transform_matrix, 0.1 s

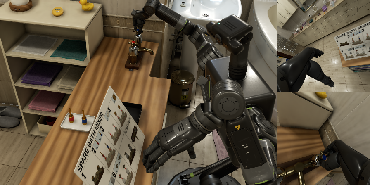R 296 -749 949, 0 1 -100, 41 -91 -1, 8, tips 15 30 125, 15 62 126, 6 44 74, -10 40 66, -22 39 60. L 406 393 1215, 0 0 -100, -100 0 0, 96, tips 15 12 123, 21 -106 124, 4 -106 125, -13 -107 122, -28 -104 102. Base. Camera 579 870 1838, -14 -76 -64, -99 16 2
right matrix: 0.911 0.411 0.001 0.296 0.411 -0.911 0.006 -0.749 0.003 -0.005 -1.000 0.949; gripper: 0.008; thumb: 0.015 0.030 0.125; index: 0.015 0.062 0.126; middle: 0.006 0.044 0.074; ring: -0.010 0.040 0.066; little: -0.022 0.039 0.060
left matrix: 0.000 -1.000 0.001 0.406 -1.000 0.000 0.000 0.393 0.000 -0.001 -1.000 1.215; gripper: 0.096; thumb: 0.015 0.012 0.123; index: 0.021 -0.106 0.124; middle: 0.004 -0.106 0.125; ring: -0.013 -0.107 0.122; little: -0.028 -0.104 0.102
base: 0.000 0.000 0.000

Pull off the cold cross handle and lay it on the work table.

right gripper: 0.000; thumb: 0.016 0.041 0.122; index: 0.017 0.050 0.122; middle: 0.006 0.044 0.072; ring: -0.010 0.040 0.063; little: -0.021 0.039 0.058
left matrix: 0.000 -1.000 0.001 0.406 -1.000 0.000 -0.001 0.393 0.001 -0.001 -1.000 1.215
